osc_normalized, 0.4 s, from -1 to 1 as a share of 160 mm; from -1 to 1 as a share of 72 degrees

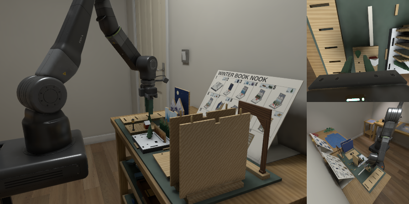R 491 155 85, 0 0 -100, -1 -100 0, 33. Base. Camera 143 -770 377, 36 90 -24, 92 -38 -3

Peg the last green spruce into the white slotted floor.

[0.000, 0.002, -0.252, 0.000, 0.000, 0.000, 0.40, 0.000, 0.000, 0.000]
